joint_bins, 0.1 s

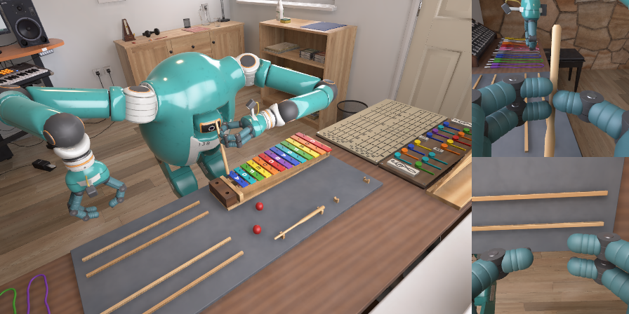R joints 114 130 -82 122 -71 88 -67, 332 -471 172, 0 1 -100, -9 -100 -1, 28, tips 0 -23 129, 12 22 130, -12 22 130. L joints 90 54 -57 121 -46 26 -144, 363 -119 244, -26 -96 -11, -97 26 0, 0, tips 0 11 129, 12 -6 130, -12 -6 131. Torso joints 356. Base. Camera 956 -511 662, -66 49 -57, 64 77 -7

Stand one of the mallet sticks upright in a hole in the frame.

128 128 128 128 128 128 128 57 128 128 128 128 128 128 128 128 128 122 124 126 132 124 120 125 0 128 128 128 128 128 128 128 128 128 128 128 128 128
